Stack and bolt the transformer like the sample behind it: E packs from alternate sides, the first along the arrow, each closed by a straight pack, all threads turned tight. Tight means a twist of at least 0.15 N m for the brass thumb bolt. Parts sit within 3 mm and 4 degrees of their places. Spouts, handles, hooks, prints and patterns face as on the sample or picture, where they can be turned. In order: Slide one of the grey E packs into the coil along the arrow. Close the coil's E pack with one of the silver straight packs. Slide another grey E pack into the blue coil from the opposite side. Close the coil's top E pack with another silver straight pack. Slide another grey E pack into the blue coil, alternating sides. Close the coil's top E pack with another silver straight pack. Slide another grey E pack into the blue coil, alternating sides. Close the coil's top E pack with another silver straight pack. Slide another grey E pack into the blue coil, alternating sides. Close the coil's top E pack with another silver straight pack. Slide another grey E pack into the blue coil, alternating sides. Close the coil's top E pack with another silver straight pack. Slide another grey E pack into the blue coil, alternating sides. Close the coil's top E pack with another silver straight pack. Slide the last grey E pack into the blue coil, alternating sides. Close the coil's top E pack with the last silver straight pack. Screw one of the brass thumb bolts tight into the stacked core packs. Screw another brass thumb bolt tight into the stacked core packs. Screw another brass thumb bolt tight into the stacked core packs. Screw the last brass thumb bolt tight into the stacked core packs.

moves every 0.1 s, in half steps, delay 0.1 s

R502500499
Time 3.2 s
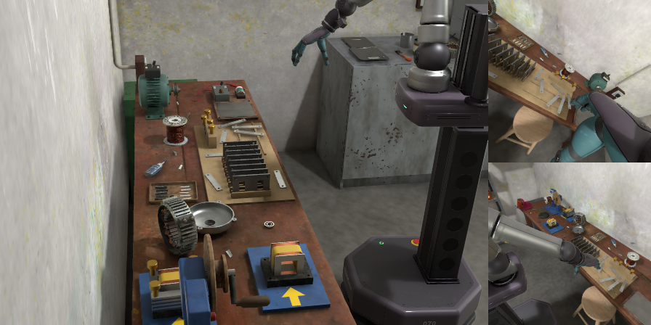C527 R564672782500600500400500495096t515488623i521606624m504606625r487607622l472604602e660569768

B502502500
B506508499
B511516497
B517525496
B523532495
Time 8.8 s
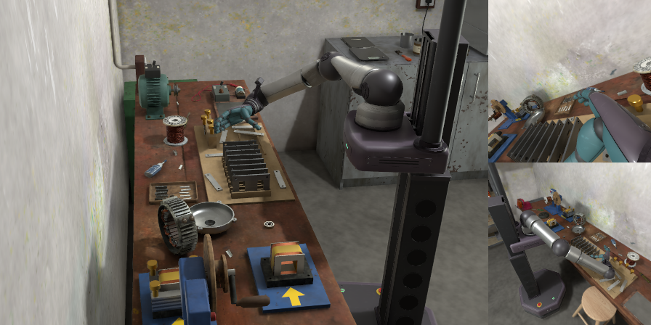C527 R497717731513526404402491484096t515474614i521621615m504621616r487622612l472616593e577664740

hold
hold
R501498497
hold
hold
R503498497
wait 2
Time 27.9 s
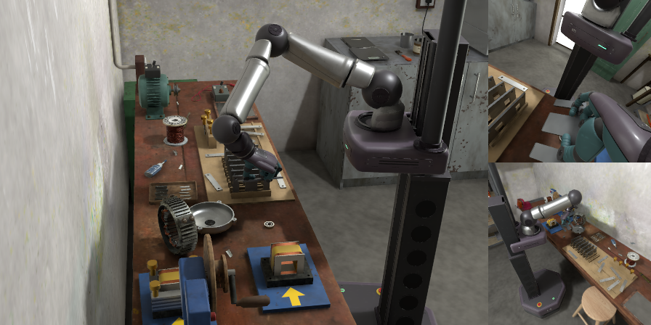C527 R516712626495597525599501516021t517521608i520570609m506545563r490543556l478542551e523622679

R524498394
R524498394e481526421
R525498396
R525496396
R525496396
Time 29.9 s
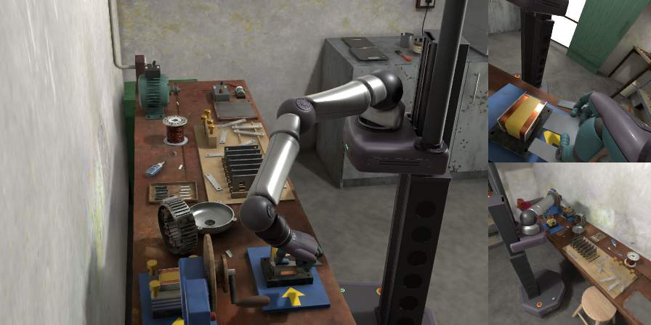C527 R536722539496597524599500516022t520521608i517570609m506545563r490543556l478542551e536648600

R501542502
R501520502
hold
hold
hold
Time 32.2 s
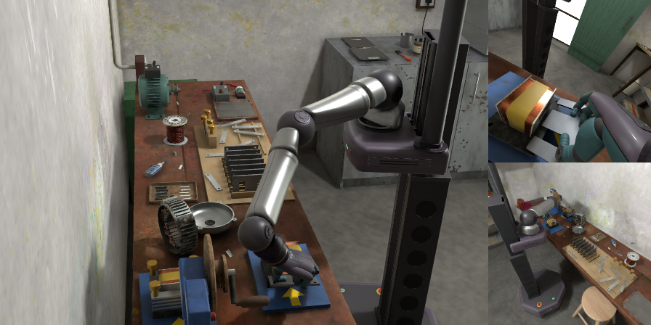C527 R535736541496597524599500516022t520521608i517570609m506545563r490543556l478542551e536657600

R502520499
R502510499t499522490
hold
hold
hold
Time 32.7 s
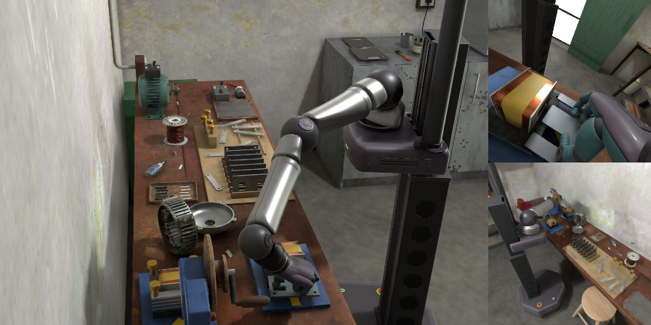C527 R535740541496597524599500516022t519521608i517570609m506545563r490543556l478542551e538660598

R503498505500492500500
R502496508500486500500
R501496513
R499496518500494500500
R498496525
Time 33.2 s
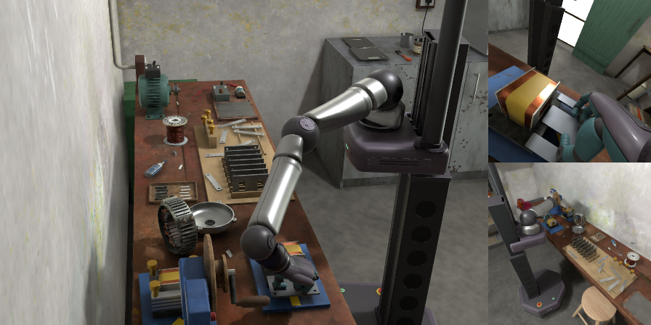C527 R535740542494597524598500522022t519521608i517570609m506545563r490543556l478542551e539660598

R496496530
R497496532
R497498532
R498498529
R499500522t498522490
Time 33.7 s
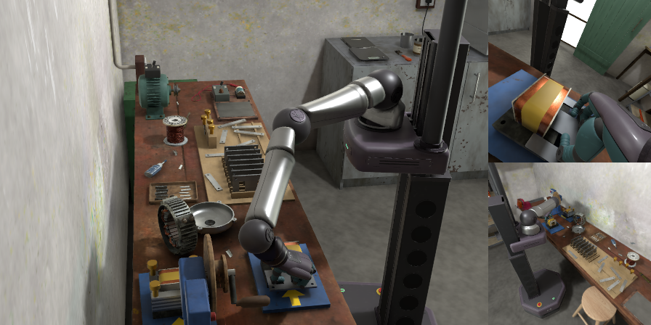C527 R534740548494597524597500522022t519521608i517570609m506545563r490543556l478542551e533657604

hold
hold
R502500504
hold
hold
Rt499517493i503484492
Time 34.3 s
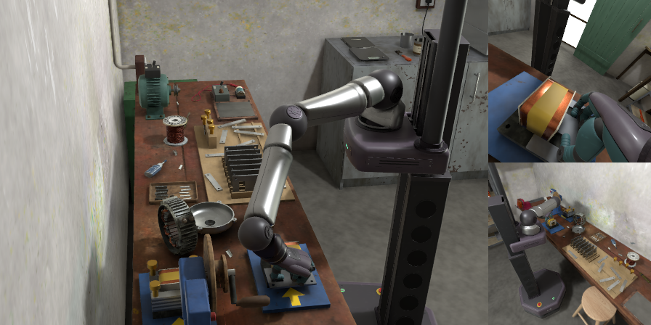C527 R534740550494597524598500522022t518521608i517571609m506545563r490543556l478542551e531656606

R501498502t500506498i501494498
R501496502t500499500i500501500
R501494502t500496500i500503500
R501492502t498495500i500505500
R503490503t499497500i499505500m500499502r500499502l500500501
R503486501497500499500t499500499i499502499m500499506r500498504l501498503
R503484497493500499500i500500499m500498507r500497505l501498506
R504488476485504496500m500499507r500499506l501499503
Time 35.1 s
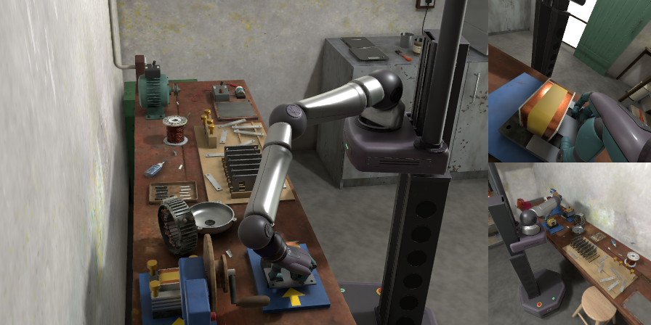C527 R534738550495597524597500522028t517518607i516576609m506544565r490542558l478541552e531655607

R510496454476508496500m500500505l500500502
R511510442471510494500m500501504r500501503l500500502
R509520447471510494500r500500502
R506524466476506496500m500500501r500500502e496532506
R503520488485504496500l501500501e494524511
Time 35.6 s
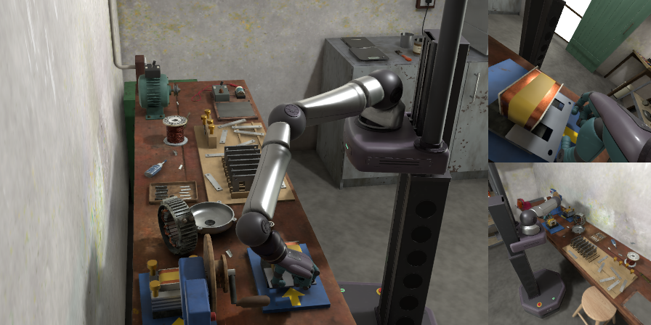C527 R535739540499600507599499517026t516518607i516575608m506544574r490541564l478540557e531656607

R503512505r500499501l501500501
R499504516
R497500528498500501500l500499501
R496498535
R497498541
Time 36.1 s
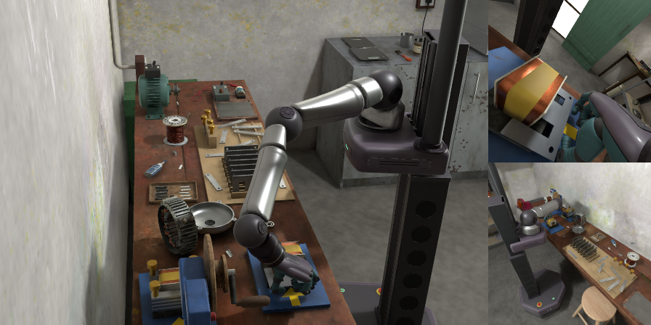C527 R535742540501600501599499516026t516518607i516575608m506544574r490540566l479539559e528658611

R497498541
R497498532
R497498523
hold
hold
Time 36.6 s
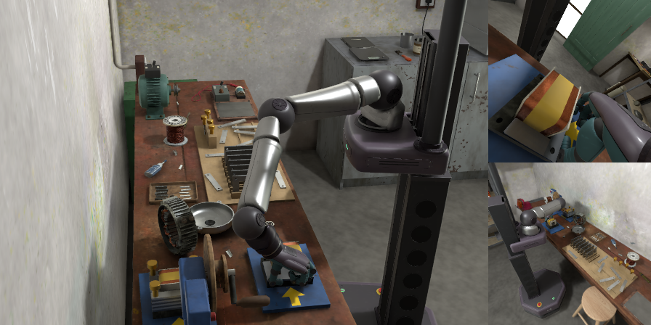C527 R534742547501600500599499516026t516518607i516575608m506544574r490540566l478539559e524656618

R503494497
R506484489
R506462484
R505436487
R503408492e497454503
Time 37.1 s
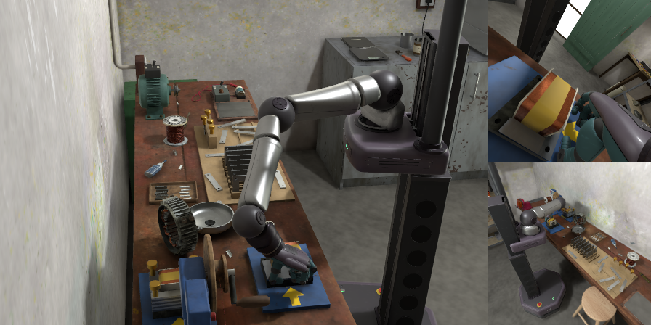C527 R534739546501600500599499516026t516518607i516575608m506544574r490540566l478539559e524654618

R501390497e495446513
R501400502
R503422503
R503456501
R503480501
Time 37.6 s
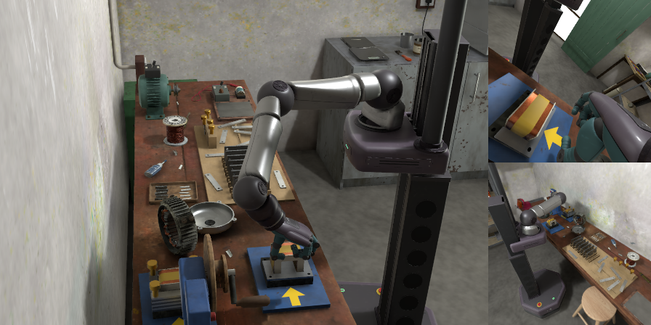C527 R534719545501600500599499516026t516518607i516575608m506544574r490540566l478539559e523644620

hold
hold
hold
R499498518497504499500t501505500i501495500
R494498540496510495500
R488498578491522491500i500495500
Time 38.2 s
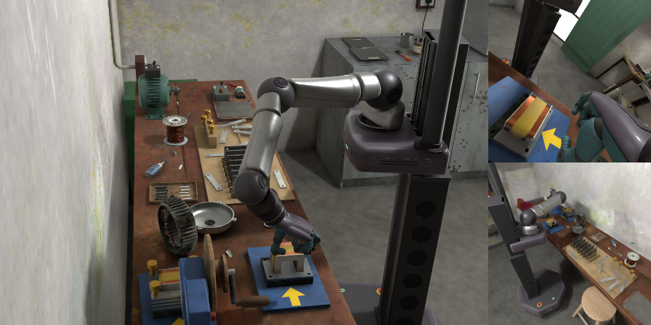C527 R534717545501600500599499515025t516519607i517574608m506544574r490540566l478539559e523642621

R483498611487534486500i500496500
R478496640484546483500e464502704
R476494654481554478500t500503500e483508728
R476488658482560475500t499501499i500498499e508514729
R477482656483562473500t500506498i501492497m500500498r500501498l501501499e536514728
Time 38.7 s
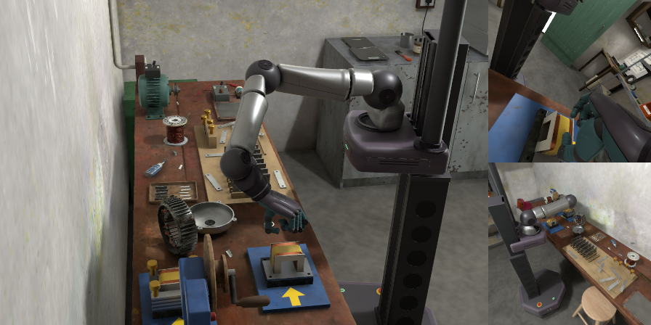C527 R530716569510599489599489489017t517524607i517568608m506544574r490540566l478539559e515641656

R479480651486562474500t500501499i500497499m500500501r500501500l501500500
R478480644486564475500t501500501i500502501m500500501r500500501
R480484639492564477500t500499501
R481488632494566483500
R485494626499568487500
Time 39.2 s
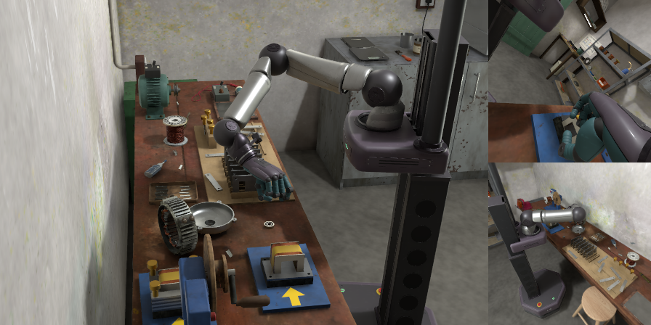C527 R525712601518594470578468446014t517526606i518566607m506543574r490540566l479539559e528643703

R487498620504572494500
R489504615507576501500
R491506610510580507500
R492508607510584513500
R493508604510586517500
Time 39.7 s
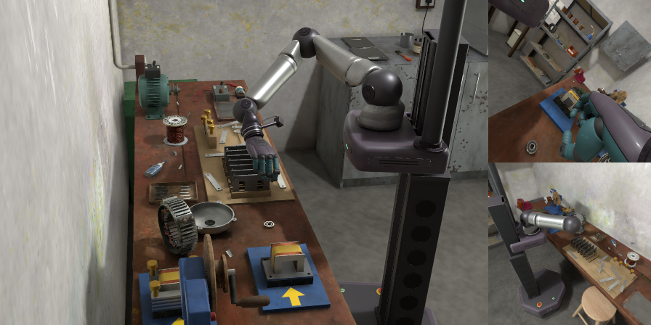C527 R520712628503594465536467413014t517527606i518567608m506543574r490540566l479539559e557637731

R494506602508588523500
R493504600507590525500
R492498598505590526500
R490494599503590525500
R489492600497590523500
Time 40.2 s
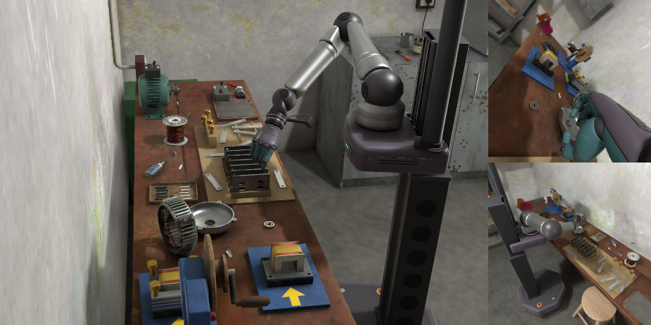C527 R517714651468593481476473407014t517527606i518567608m506543574r490540566l479539559e591627741

R488490603494588520500
R485488606490586516500
R484490609489584509500
R480492610483580501500
R479496613482578495500e511486495
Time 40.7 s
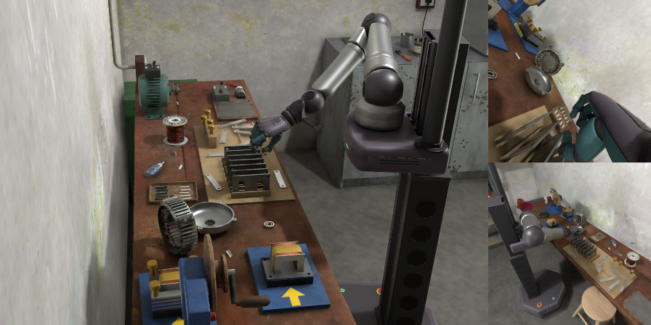C527 R513711676451587505427462443014t517527606i518567608m506543574r490540566l479539559e612628741

R475502619479576488500e490470492
R475508624478576481500e466450489
R473512629478576477500e443432482
R471516634479576472500e427422474
R469518639480574472500e412418468
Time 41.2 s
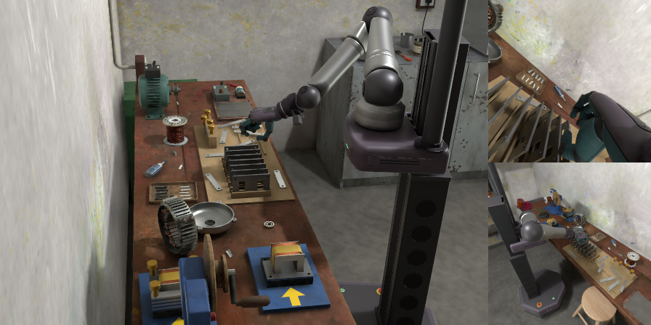C527 R508712703468593515406467501014t517527606i518567608m506543574r490540566l479539559e610620739

R469518644484574470500e403424461
R469514648487572473500e398436459
R468514651491572476500e400460464
R469532639494568483500
R475556619497562488500
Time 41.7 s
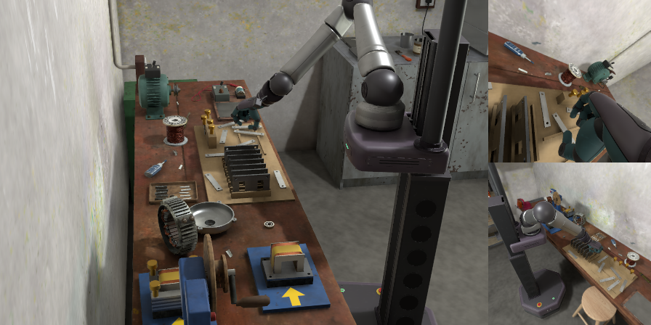C527 R503717736497599513418491556014t517527606i518567608m506543574r490540566l479539559e590606731

R485584577499546494500
R492596541501532497500e446586527
R497584512502516499500e464576523
R500558500e481554515
R501530497e490528507
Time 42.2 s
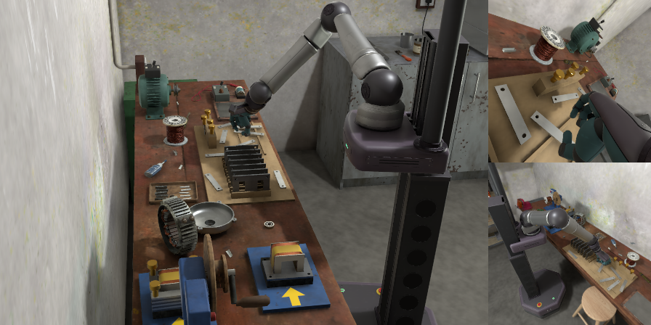C527 R499734753507599510441496580014t517527606i518567608m506543574r490540566l479539559e576619734

Re495512503
hold
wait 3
R501498497
R502498495
hold
